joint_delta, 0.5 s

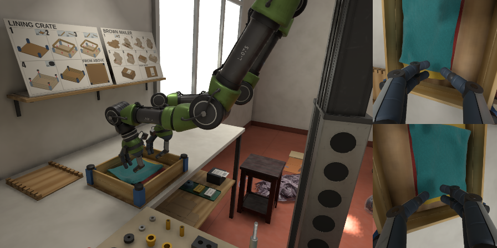R joints -21 18 70 20 -102 27, 552 -2 94, 33 14 -93, 94 -18 31, 20, tips 0 -20 145, 12 18 147, -12 18 147. L joints -4 20 67 7 -110 -11, 578 141 94, 25 -25 -93, -94 18 -30, 20, tips 0 19 145, 12 -18 147, -12 -18 147. Torso joints 760. Base. Camera 80 863 553, 33 -89 -31, -93 -36 2

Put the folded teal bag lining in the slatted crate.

R325295853270540703522t500488500i500512500m500512500 L506210949452627538522t500512500i500488500m500488500 B500500500
